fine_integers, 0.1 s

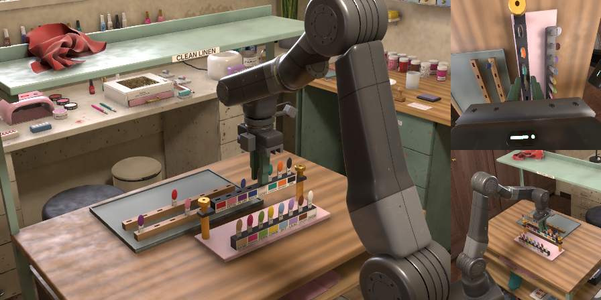R 543 62 123, 0 0 -100, -96 -28 0, 19. Base. Camera -573 523 706, 87 -30 -39, -33 -94 -3
54294,6192,12259,25124,-18824,-47,1936,0,0,0

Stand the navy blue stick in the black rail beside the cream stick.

54406,6183,15317,25141,-18836,-21,1936,-6,-3,-1
